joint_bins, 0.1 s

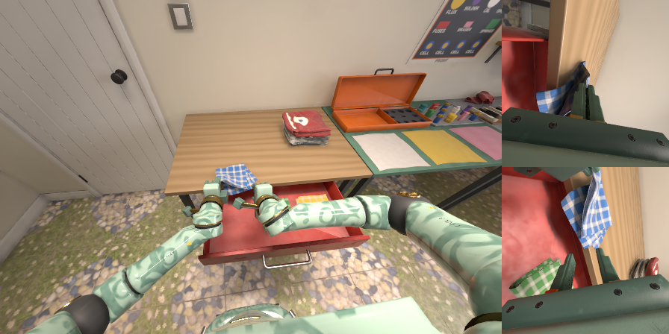R joints 55 32 -89 115 22 -90 29, 488 -73 830, 78 13 -61, 62 -4 78, 36. L joints 28 18 -57 98 -19 -65 0, 555 61 832, 94 -8 -34, 34 0 94, 3. Torso joints 312. Base. Head -8 48. Camera 154 -11 1346, 66 -9 -74, -14 -99 0

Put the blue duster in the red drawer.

126 123 124 120 111 133 131 93 128 128 128 128 128 128 128 5 128 128 128 128 128 128
